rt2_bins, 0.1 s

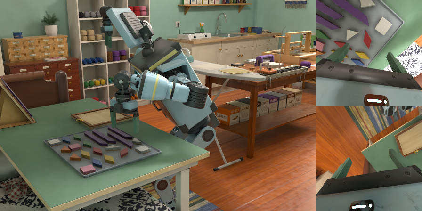R 293 -403 1196, 0 0 -100, 0 100 0, 110. L 384 513 948, 0 0 -100, -62 78 0, 110. Base. Camera 646 1889 1455, -28 -92 -28, -96 29 -1

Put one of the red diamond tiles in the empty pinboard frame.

0 128 128 128 128 128 128 0 131 125 120 128 128 126 93 128 128 128
